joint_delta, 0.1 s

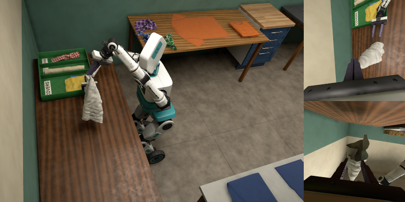R joints 93 41 -124 83 48 62 43, 537 -35 199, 12 96 25, -99 12 1, 51. L joints 146 -4 -111 14 122 -105 115, 547 107 555, 56 -9 -83, -83 -11 -55, 2. Torso joints 261. Base. Camera 687 1254 1606, -31 -59 -74, -93 34 12

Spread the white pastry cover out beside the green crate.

R503500496495494501504500 L497492499484499496494499 B500500500
